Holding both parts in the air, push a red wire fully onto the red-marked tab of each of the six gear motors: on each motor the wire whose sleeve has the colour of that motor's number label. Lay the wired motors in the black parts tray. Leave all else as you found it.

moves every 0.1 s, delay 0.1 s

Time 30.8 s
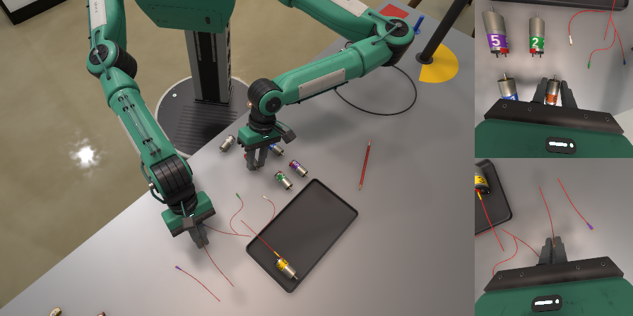C559 R474702311526587458414500449004e415651416 L508700366491593464415474454024e595644429

hold
hold
hold
R499489503 L499490501
R500477504499498499500 L499480500500501500500
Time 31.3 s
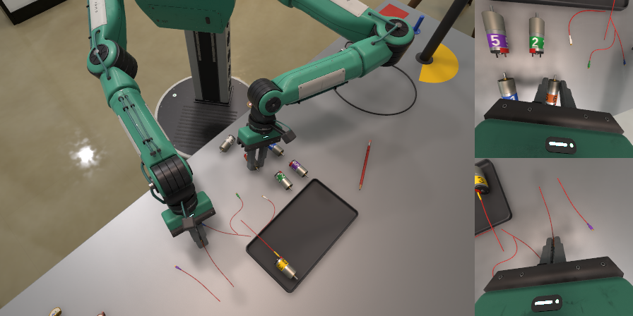C559 R474701311525587458414500449004e415651416 L508700366491593464415474454024e595644429

R501467508496493499500e478491495 L497473498500504501500
R502464512494488498500e469496496 L495472496501506503500
R501469513493485497500e469500497 L495476496502507504500
R502477513493484497500e474504499 L496481496502507504500
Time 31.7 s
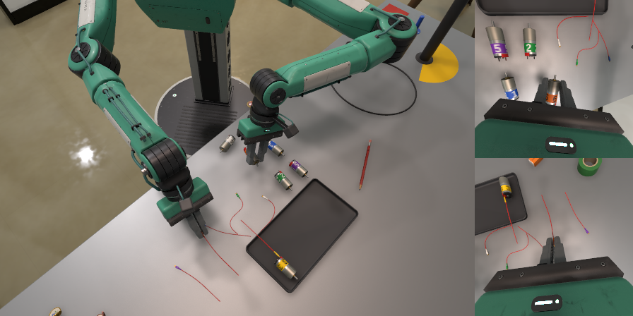C559 R475688314533583455421498438004e405649414 L507689364486593466413472460024e596641429

R502482513492483498500 L497486496502507504500
R502483513492483497500 L497487495501508504500
R501483514492483497500 L498488495501508504500
R501484515492484497500 L498489496502508504500
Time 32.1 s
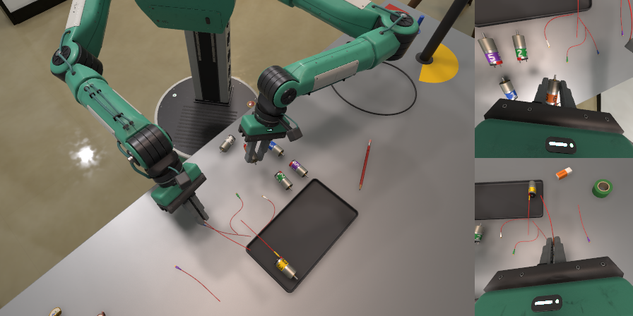C559 R476680319547576456439492421004e392651414 L506683362477593471410468469024e596640429

R500486516492484498500 L499489495502507504500
R499487517492483498500 L499490494501507504500
R498487517492483497500 L500492494501508504500
R498488518492483497500 L501492494502508504500
